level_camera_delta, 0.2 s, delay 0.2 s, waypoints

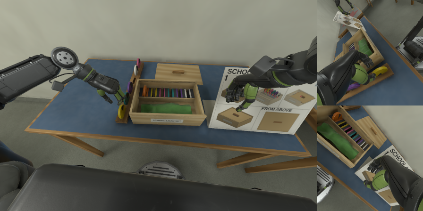R 265 293 223, 3 98 -22, -10 22 97, 34, tips 15 23 124, 21 71 125, 4 71 125, -13 72 122, -28 74 109. L -203 387 305, 0 100 -1, -100 0 9, 26, tips 15 -26 124, 24 -67 125, 6 -67 125, -10 -40 66, -21 -39 60. Base. Camera 520, 0 81 59, 100 0 0

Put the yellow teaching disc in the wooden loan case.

R501500500500500500501t500500500i500500500m500500500r500500500l500500500 L506550501500500500483t501491498i499505499m500505499r500500498l501500499 B500499500
